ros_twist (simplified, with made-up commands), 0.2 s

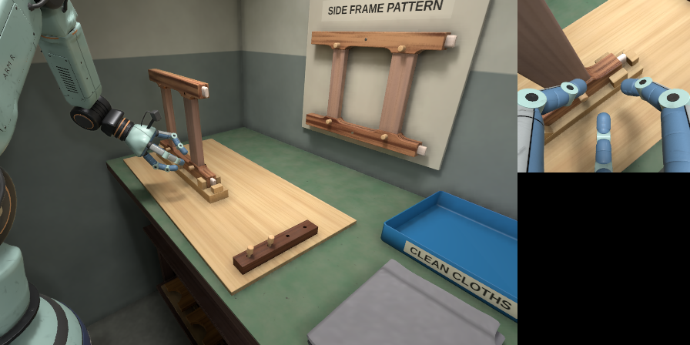R 421 247 123, 64 -48 -60, -77 -35 -54, 45, tips 0 -30 147, 26 15 147, -27 15 147. Base. Camera 24 -461 467, 64 62 -45, 69 -72 -1

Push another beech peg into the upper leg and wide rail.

twist: {linear: {x: -0.025, y: -0.249, z: 0.005}, angular: {x: 0.70, y: 0.41, z: -0.88}}
gripper: {position: 0.045}
thumb: {thumb_x: 0.000, thumb_y: 0.000, thumb_z: 0.000}
index: {index_x: 0.000, index_y: 0.000, index_z: 0.000}
middle: {middle_x: 0.000, middle_y: 0.000, middle_z: 0.000}
cmd_vel: {linear: {x: 0.000, y: 0.000}, angular: {z: 0.00}}
